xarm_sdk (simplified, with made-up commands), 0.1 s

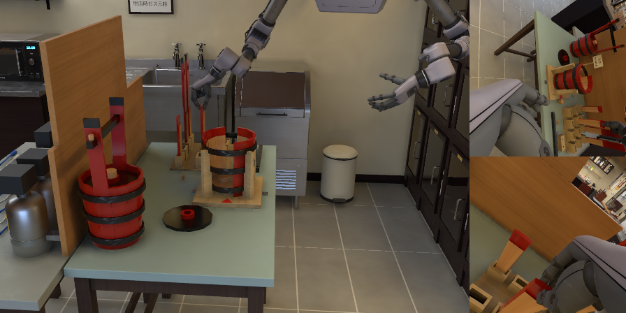R 313 -523 234, 0 0 -100, 30 -95 0, 3, tips 15 37 124, 21 55 125, 5 54 126, -11 40 59, -27 38 54. L 278 163 363, -30 -95 -8, -72 17 67, 96, tips 15 12 123, 26 -105 124, 5 -106 125, -16 -106 122, -40 -102 103. Base. Camera 2117 345 795, -86 -35 -37, -37 93 0
right.set_servo_cartesian([312.9, -523.0, 233.8, 179.7, 0.0, 17.6])
right.set_gripper_position(26)
right.move_thumb(14.7, 36.8, 124.2)
right.move_index(21.1, 55.2, 125.4)
right.move_middle(5.0, 54.2, 125.9)
right.move_ring(-11.5, 40.4, 59.2)
right.move_little(-27.2, 38.1, 54.2)
left.set_servo_cartesian([278.2, 163.0, 363.2, 97.2, -47.5, -22.5])
left.set_gripper_position(850)
left.move_thumb(15.1, 12.0, 123.1)
left.move_index(25.9, -105.5, 124.4)
left.move_middle(5.0, -106.2, 125.3)
left.move_ring(-16.1, -106.3, 121.7)
left.move_little(-39.7, -102.1, 103.2)
base.move(0.0, 0.0, 0.0)

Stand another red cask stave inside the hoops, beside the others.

right.set_servo_cartesian([313.2, -523.9, 264.8, 179.9, 0.1, 17.6])
right.set_gripper_position(0)
right.move_thumb(20.9, 75.8, 102.7)
right.move_index(19.1, 34.2, 115.4)
right.move_middle(5.0, 33.3, 113.1)
right.move_ring(-11.5, 41.4, 57.2)
right.move_little(-27.2, 39.1, 52.6)
left.set_servo_cartesian([278.2, 162.8, 363.2, 97.2, -47.5, -22.5])
left.move_thumb(15.0, 12.0, 123.1)
left.move_index(25.9, -105.4, 124.4)
base.move(0.1, 0.1, 0.0)
